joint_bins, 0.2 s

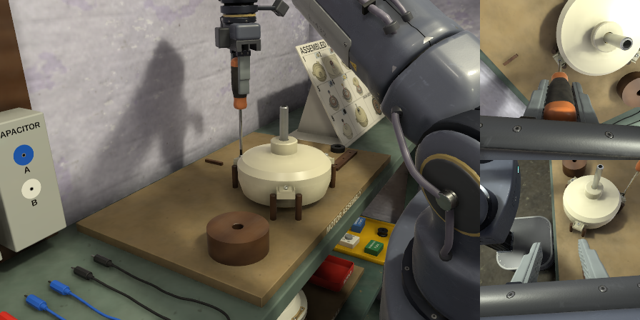R joints 72 9 37 97 15 89 -127, 330 -342 277, 1 70 -71, 100 0 1, 46. L joints -32 64 16 45 -30 87 -82, 535 -124 230, 0 1 -100, -78 62 0, 29. Torso joints 542. Base. Camera 60 577 405, 53 -77 -37, -83 -56 -3

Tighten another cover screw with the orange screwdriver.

128 128 128 128 128 128 128 108 134 128 141 131 118 129 47 1 128 128 128 128
